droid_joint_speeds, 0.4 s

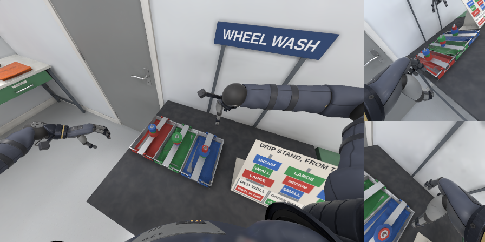R joints 93 56 -101 123 49 -83 95, 512 -240 273, 0 0 -100, 92 -39 0, 96, tips 15 -12 123, 24 106 124, 6 106 126, -10 40 66, -21 39 59. L joints 42 64 -55 75 130 -64 -70, 504 342 166, -10 -34 -93, -50 83 -25, 60, tips 15 -9 124, 21 -84 125, 4 -84 125, -13 -84 122, -27 -86 109. Torso joints 847. Base. Head -8 50. Camera 127 -11 714, 64 -9 -77, -14 -99 0

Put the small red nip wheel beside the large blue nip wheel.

done
